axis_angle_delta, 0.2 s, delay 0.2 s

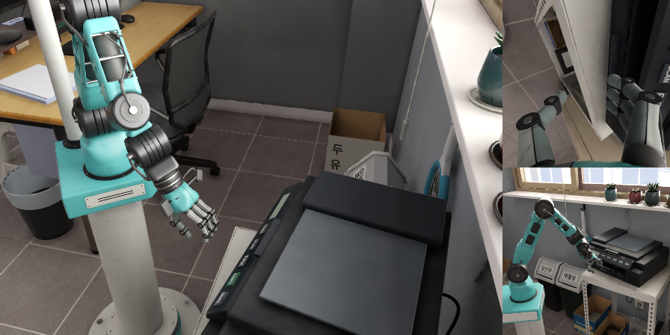R 150 -450 114, 29 -36 -89, 59 -66 46, 50, tips 0 -33 122, 19 32 123, 0 32 123, -19 32 123. Camera -21 -1130 795, 33 74 -59, 92 -40 0

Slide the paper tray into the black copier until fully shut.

position: -0.1 0.1 0.2; rotation: 0.84 0.47 0.28 0.1; gripper: 5.0; thumb: 0.0 0.0 0.0; index: 0.0 -0.1 0.0; middle: 0.0 0.1 0.0; ring: 0.0 0.0 0.0
